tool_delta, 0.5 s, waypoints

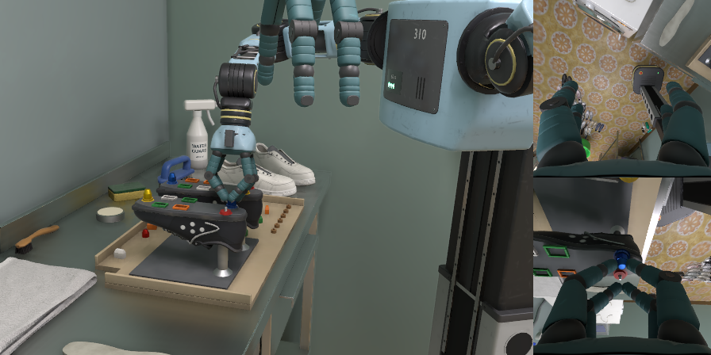R -59 330 989, -4 97 -26, 99 0 -16, 9, tips 18 -13 130, 19 12 130, -19 7 129, -19 -7 129. L 34 52 485, 0 100 0, -23 0 97, 112, tips 19 66 131, 19 -66 131, -19 -66 131, -19 66 131. Base. Camera 1413, 1 28 96, 100 -3 0

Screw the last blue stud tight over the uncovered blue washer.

R509485499532501619491t500504499i500491497m500497499r500503499 L500500500500500500500 B500500500
